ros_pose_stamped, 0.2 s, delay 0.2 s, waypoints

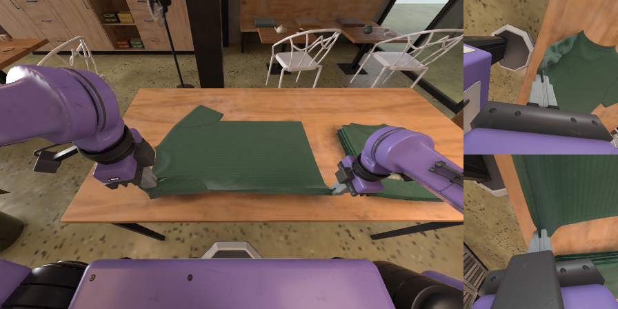R 310 -326 92, 0 0 -100, 100 0 0, 4. L 280 191 219, 1 0 -100, 98 18 1, 2. Base. Head 0 54. Camera 123 0 543, 58 0 -81, 0 -100 0
right_pose: {position: {x: 0.3104, y: -0.3256, z: 0.0920}, orientation: {x: 0.707, y: 0.707, z: 0.000, w: 0.000}}
right_gripper: {position: 0.0038}
left_pose: {position: {x: 0.2798, y: 0.1906, z: 0.2194}, orientation: {x: 0.640, y: 0.768, z: 0.001, w: 0.005}}
left_gripper: {position: 0.0024}
base: {forward: 0.0000, left: 0.0000, turn_left: 0.000}
head: {pan: -0.001, tilt: 0.949}

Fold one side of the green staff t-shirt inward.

right_pose: {position: {x: 0.3083, y: -0.3265, z: 0.0910}, orientation: {x: 0.707, y: 0.707, z: 0.003, w: -0.003}}
right_gripper: {position: 0.0051}
left_pose: {position: {x: 0.2726, y: 0.1905, z: 0.2172}, orientation: {x: 0.641, y: 0.768, z: 0.000, w: 0.003}}
left_gripper: {position: 0.0013}
base: {forward: -0.0009, left: 0.0000, turn_left: 0.000}
head: {pan: -0.008, tilt: 0.946}
